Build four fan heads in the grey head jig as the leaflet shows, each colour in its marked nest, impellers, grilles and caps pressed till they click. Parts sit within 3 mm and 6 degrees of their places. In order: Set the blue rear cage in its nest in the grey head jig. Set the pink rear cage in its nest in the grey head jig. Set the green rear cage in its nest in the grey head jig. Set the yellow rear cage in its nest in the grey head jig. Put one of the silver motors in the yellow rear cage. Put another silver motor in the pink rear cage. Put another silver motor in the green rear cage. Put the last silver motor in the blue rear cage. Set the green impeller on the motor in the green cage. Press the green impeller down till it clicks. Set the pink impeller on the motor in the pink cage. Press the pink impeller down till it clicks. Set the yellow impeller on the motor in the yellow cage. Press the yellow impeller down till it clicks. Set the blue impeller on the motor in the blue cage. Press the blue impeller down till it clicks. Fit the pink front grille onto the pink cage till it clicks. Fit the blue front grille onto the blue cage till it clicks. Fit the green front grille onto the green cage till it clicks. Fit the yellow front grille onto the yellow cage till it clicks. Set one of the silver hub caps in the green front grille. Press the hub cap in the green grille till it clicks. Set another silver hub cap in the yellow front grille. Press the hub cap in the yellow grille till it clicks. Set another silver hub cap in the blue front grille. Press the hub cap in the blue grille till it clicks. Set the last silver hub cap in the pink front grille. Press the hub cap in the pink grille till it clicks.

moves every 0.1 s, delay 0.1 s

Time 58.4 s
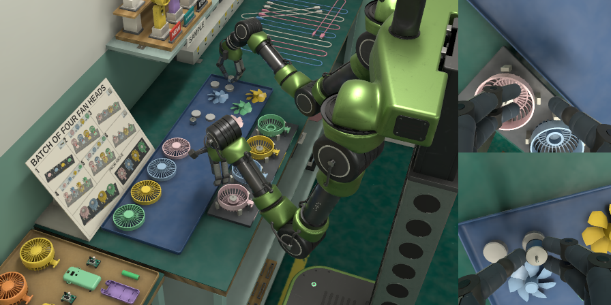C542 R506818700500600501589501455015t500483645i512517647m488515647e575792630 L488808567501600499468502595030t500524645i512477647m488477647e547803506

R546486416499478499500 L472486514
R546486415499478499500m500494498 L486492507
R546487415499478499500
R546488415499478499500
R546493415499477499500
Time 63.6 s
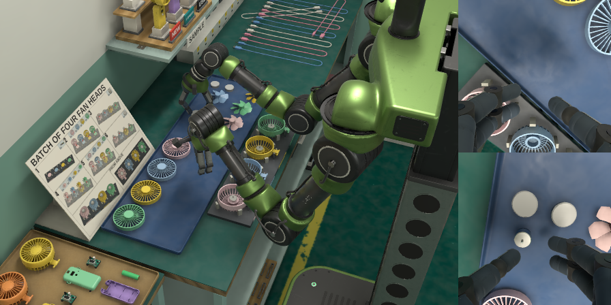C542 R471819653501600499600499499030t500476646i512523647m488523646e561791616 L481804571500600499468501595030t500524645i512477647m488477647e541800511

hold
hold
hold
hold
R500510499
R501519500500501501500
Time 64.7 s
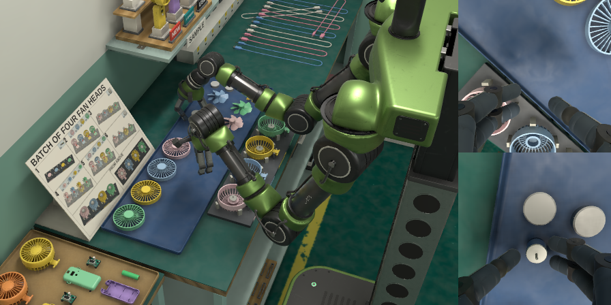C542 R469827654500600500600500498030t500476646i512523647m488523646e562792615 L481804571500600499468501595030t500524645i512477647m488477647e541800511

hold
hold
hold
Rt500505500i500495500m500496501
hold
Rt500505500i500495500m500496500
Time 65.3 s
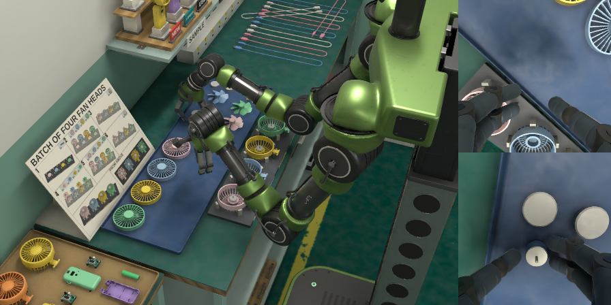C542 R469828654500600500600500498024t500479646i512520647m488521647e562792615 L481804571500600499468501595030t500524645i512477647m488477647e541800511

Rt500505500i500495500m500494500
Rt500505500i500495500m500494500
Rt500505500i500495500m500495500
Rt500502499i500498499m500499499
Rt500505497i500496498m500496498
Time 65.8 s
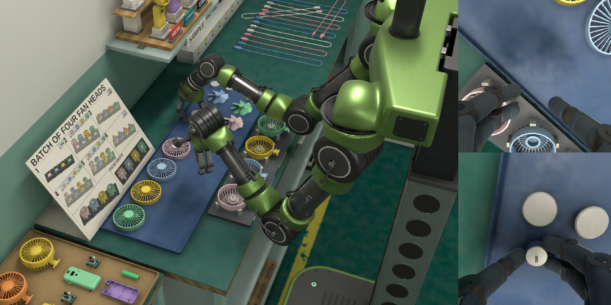C542 R469828654500600500600500498017t500483646i512516647m488517647e562792615 L481804571500600499468501595030t500524645i512477647m488477647e541800511

Rt500508497i500495498m500495498
Rt500507497
R501495499
R501489499t500506498
R506484491500498500500i500494498m500494498
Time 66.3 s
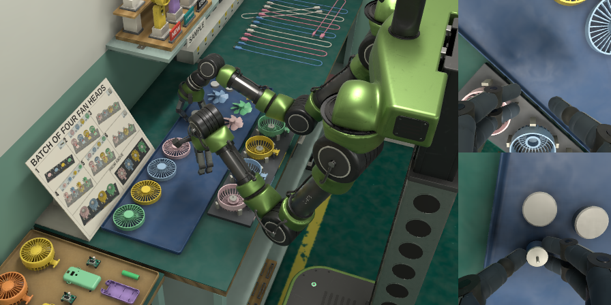C542 R469827654500600500600500498015t500484645i512516647m488517647e562792615 L481804571500600499468501595030t500524645i512477647m488477647e541800511

R515480477500495500500
R527481460500491500500
R537482444500488500500
R544484435500486500500
R548485429500485499500
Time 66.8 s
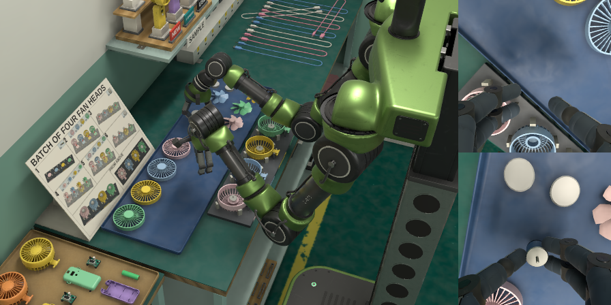C542 R477821642499600500600501507015t500484645i512516647m488517647e567796611 L481804571500600499468501595030t500524645i512477647m488477647e541800511

R550486427500484499500
R550487426499484499500
R550487426499484499500
R550487426499484499500
R550489426499484499500
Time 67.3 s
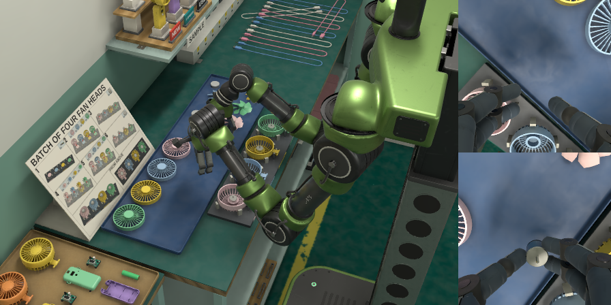C542 R497815612499600500596501529015t500484645i512516647m488517647e586804598 L481804571500600499468501595030t500524645i512477647m488477647e541800511

R550494426499484499500
R546499432499485500500
R539505443499487500500
R528506460499491500500
R516505477
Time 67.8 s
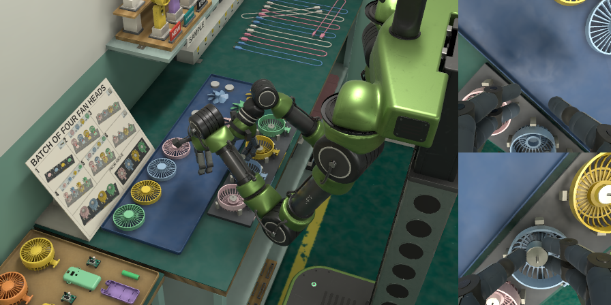C542 R513814589499600500589501545015t500484645i512516647m488517647e599807593 L481804571500600499468501595030t500524645i512477647m488477647e541800511

R508503489
hold
hold
hold
hold
R500510500502500498500
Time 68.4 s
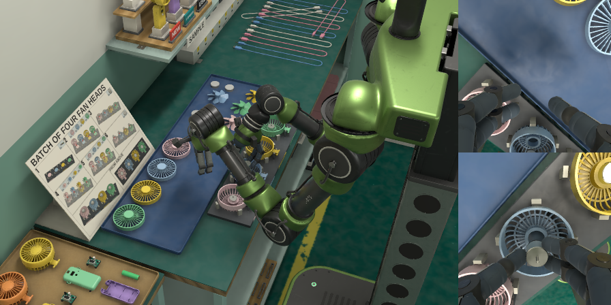C542 R516816585500600499588501548015t500484645i512516647m488517647e604807592 L481804571500600499468501595030t500524645i512477647m488477647e541800511

R500520500503500496500
R500523500
R500519500
R500513500
R501510500
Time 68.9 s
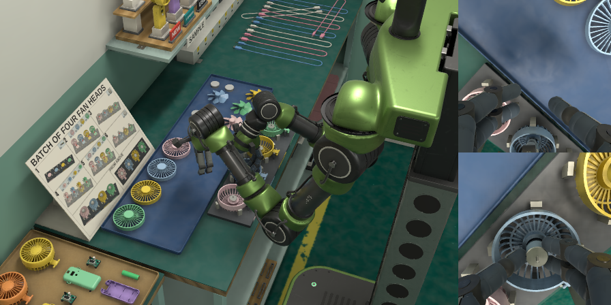C542 R515823585503600502588496548015t500484645i512516647m488517647e605807592 L481804571500600499468501595030t500524645i512477647m488477647e541800511

hold
hold
hold
R500501499
hold
hold
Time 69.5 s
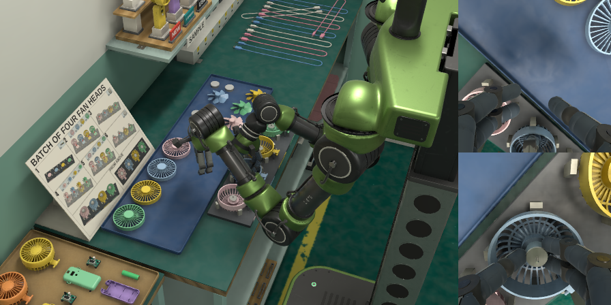C542 R515824585503600502588496548015t500484645i512516647m488516647e606807592 L481804571500600499468501595030t500524645i512477647m488477647e541800511

Rt500504499i500496499m500496499
R501502500t500501500i500499500m500499500
Rt500499500i500501500m500501500
Rt500498500i500502500m500502500
R501501499t500497499i500504500m500504500
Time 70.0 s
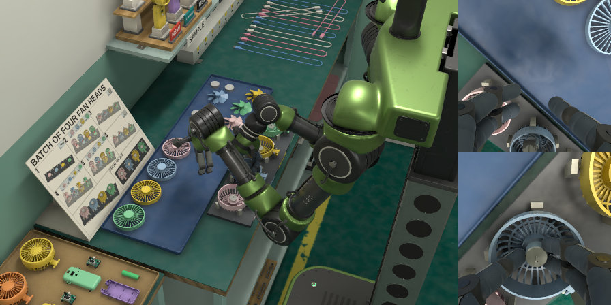C542 R515824585503600502588496548017t500482646i512516646m488517646e606807592 L481804571500600499468501595030t500524645i512477647m488477647e541800511

R501499499t500496499i500506500m500506500
R501493500t500495500i500507501m500507501
R501485500t500497500i500507501m500507501
R501476502i500503501m500503501
R500470507500501500500m500501500
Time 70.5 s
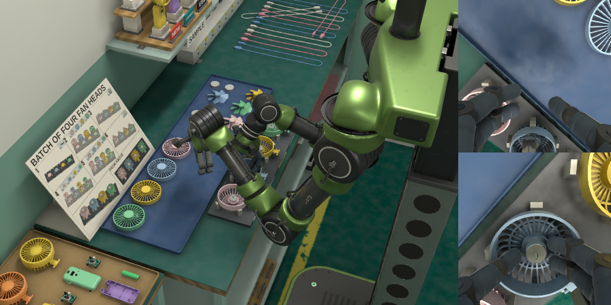C542 R515822585503600502588496548029t500477645i512523647m488524647e604807592 L481804571500600499468501595030t500524645i512477647m488477647e540800511

R500472525500503500500i500499500m500499500
R499478545500506500500
R499487566500509501500
R499493580500511501500
R499497588500512501500
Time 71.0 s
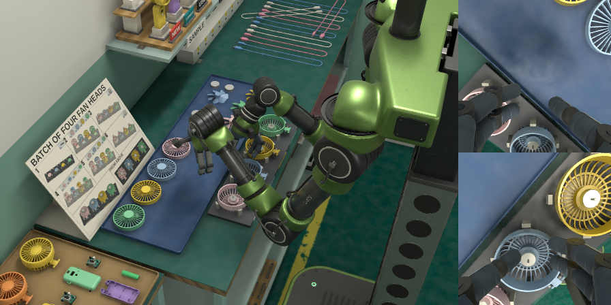C542 R515813599503600501591497542029t500477645i512523647m488523647e598807594 L481804571500600499468501595030t500524645i512477647m488477647e541800511

R499499591500513501500
R499502592500513501500
R499505592500513501500
R499508592501513501500
R498510592501513501500
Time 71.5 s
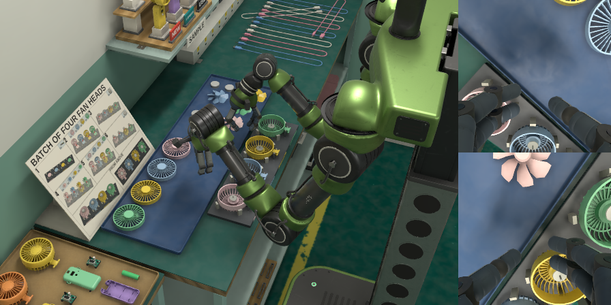C542 R514814634501600499596499526029t500477645i512523647m488523647e591805603 L481804571500600499468501595030t500524645i512477647m488477647e541800511

R498511592501513501500
R499510590501512501500
R499509578501511501500
R500507561501509501500
R500504538
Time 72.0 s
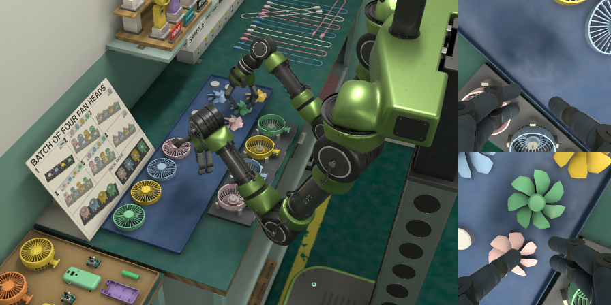C542 R513818668500600499599500511029t500477645i512523647m488523647e584801616 L481804571500600499468501595030t500524645i512477647m488477647e541800511

R500501520
hold
hold
hold
R500499499
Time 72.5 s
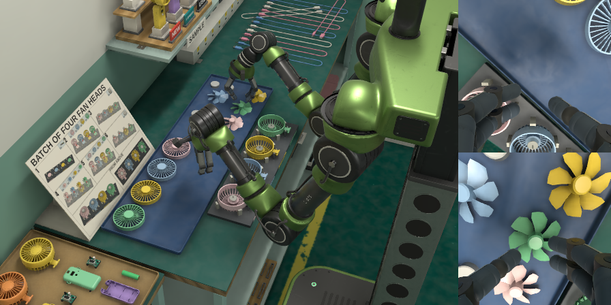C542 R513819675500600500600500507029t500477645i512523647m488523647e583800619 L481804571500600499468501595030t500524645i512477647m488477647e541800511

R500501499i500499500
R500510498t500503499i500497499m500497499
R500520498t500502501i500498500m500497500
R500525498t500502499i500497499m500497499
R500523499t500500501i500499500m500499500
R501516499
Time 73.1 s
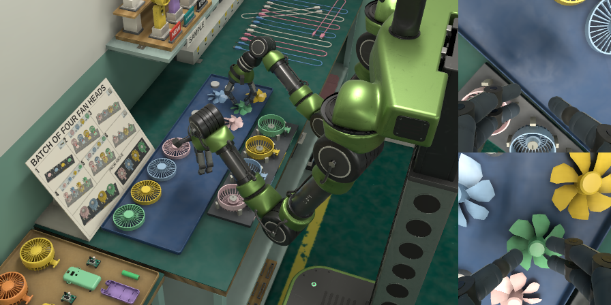C542 R512825675500600500600500507024t500479645i512520646m488520646e585801617 L481804571500600499468501595030t500524645i512477647m488477647e541800511

hold
hold
hold
R501502499500500499500i500501500
hold
Ri500501501m500501501
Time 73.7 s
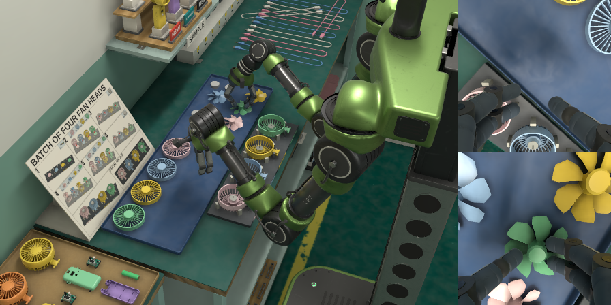C542 R512827675500600500600500507025t500478645i512520646m488520646e585801617 L481804571500600499468501595030t500524645i512477647m488477647e541800511

Rt500504500i500497501m500497501
Rt500505500i500496500m500496500 Lt500497499i500503499m500503499
R501503499i500495500m500495500 Lt500498500i500503500m500503500
Rt500505500i500494500m500494500 Lt500498500
Rt500505500i500495500m500495500 Lt500495499i500504499m500504499
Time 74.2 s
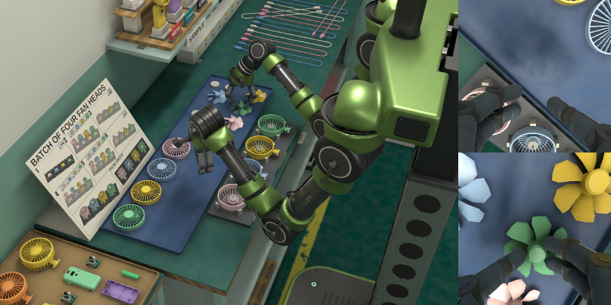C542 R512827675500600500600500507017t500483645i512517647m488517647e585801617 L481804571500600499468501595026t500522645i512479646m488479646e541800511

Rt500505500i500494500m500495500 Lt500499500i500501500m500501500
Rt500501499i500498499m500498499 Lt500501500i500499500m500499500
Rt500504498i500496498m500496498 Lt500502501
R501502499t500506498i500495498m500495498 L501500502
R501496499t500506498 L504502512501502500500
R502488497 L508504527501504500500
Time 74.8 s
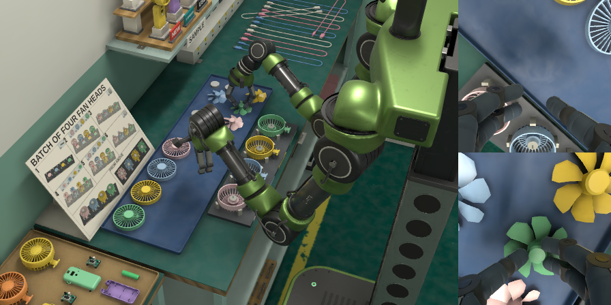C542 R512827675500600500600500507013t500485645i512515647m488516646e585801617 L481805572500600499468501595025t500521645i512479646m488479646e541800511

R507476490 L515508549501506500500
R515465480 L520511568500508500500
R527459465 L525513580500510500500
R537460451 L527514586500511500500
R546470439 L528514588501511501500
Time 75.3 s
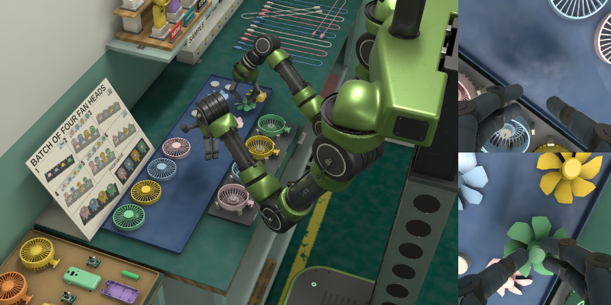C542 R519815667500600500600500507013t500485645i512515647m488515647e588802613 L488809596501600499478501598025t500521645i512479646m488479646e540796522

R550482434500501500500 L527514589501511501500
R547495439 L527514589502511501500
R539503449 L527514589502511500500
R529506462 L528514589502511500500
R520506473499500499500 L527514587501510500500
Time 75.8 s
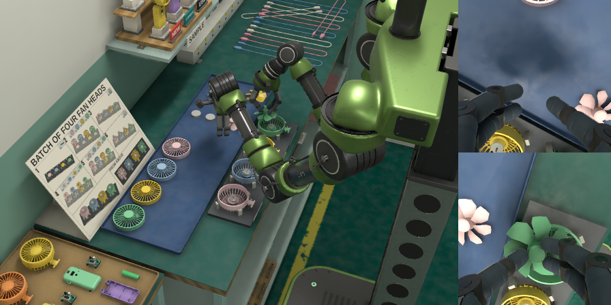C542 R535812646500600501600500506013t500485645i512515647m488515647e603807597 L498815631500600499493501600025t500521645i512479646m488479646e539785542

R512504484 L523512575501509500500
L518509559501507500500
L512505537
hold
L503500506502501501500
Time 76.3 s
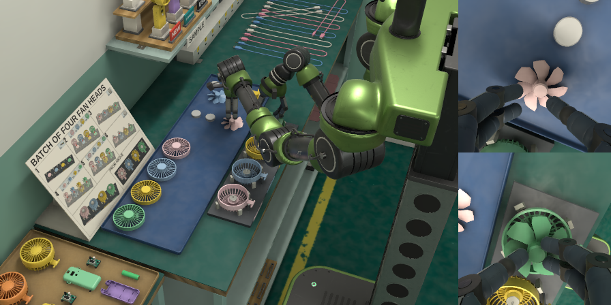C542 R538813642500600500600500506013t500485645i512515647m488515647e606807594 L505818653500600499502501600025t500521645i512479646m488479646e539771557

hold
hold
hold
R500504498 L500507500
R500509498 L499514501
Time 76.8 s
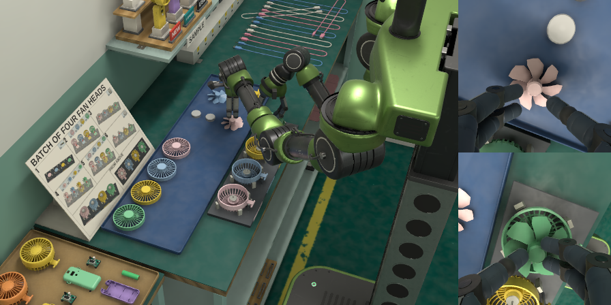C542 R538814642500600500600500506013t500485645i512515647m488515647e606807594 L505819654500600500502500600025t500521645i512479646m488479646e539771557

R501512498 L499520501
R501511498 L499520501
R501508499 L500517500
L500513499
hold
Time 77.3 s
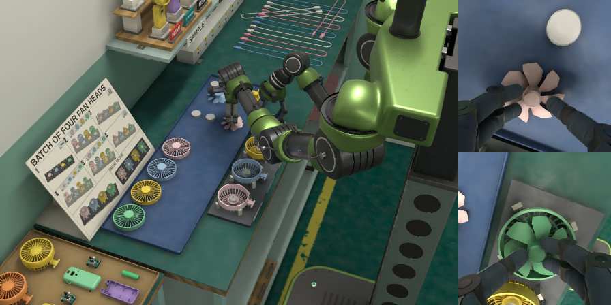C542 R538818642500600500600500506013t500485645i512515647m488515647e608807592 L504826655500600500502500600025t500521645i512479646m488479646e539771557

hold
L501501499
Lt500501500
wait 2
R500501499t500503499i500497499m500498499 Lm500501501
R500502499t500499500i500499500m500499500 Li500501501
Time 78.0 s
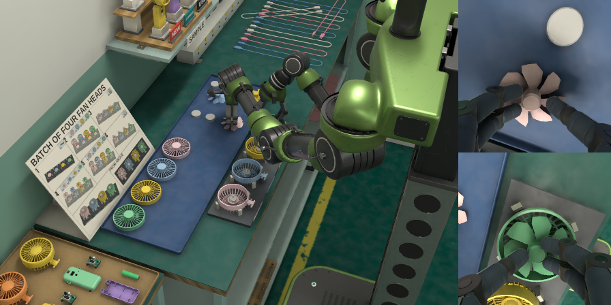C542 R538818642500600500600500506013t500485645i512515647m488515647e608807592 L504827655500600500502500600025t500521645i512479646m488479646e539771557

R500503499t500498500i500502500m500502500
Rt500497500i500503500m500503500
R500500499t500497500i500505500m500504500
R501497499t500495500i500506500m500505500 Lt500501501
R501492499t500494500 Li500500499
